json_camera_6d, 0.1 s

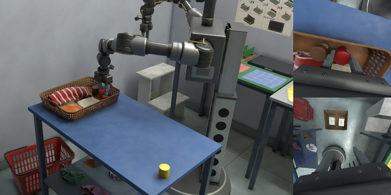R -11 -419 2372, -7 88 47, 39 -41 83, 68. L -259 -34 1974, -7 88 46, 74 36 -57, 44. Base. Camera 947, 7 -88 -47
{"right": {"position": [-0.011, -0.419, 2.372], "rotation": [-0.920, -0.236, 0.313, 0.386, -0.410, 0.826], "gripper": 0.068}, "left": {"position": [-0.259, -0.034, 1.974], "rotation": [0.672, -0.300, 0.677, 0.737, 0.361, -0.571], "gripper": 0.044}, "base": [0.000, 0.000, 0.000]}

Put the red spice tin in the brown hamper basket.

{"right": {"position": [-0.011, -0.419, 2.372], "rotation": [-0.920, -0.237, 0.313, 0.386, -0.410, 0.826], "gripper": 0.068}, "left": {"position": [-0.260, -0.034, 1.974], "rotation": [0.672, -0.300, 0.678, 0.737, 0.361, -0.571], "gripper": 0.054}, "base": [0.000, 0.000, 0.000]}
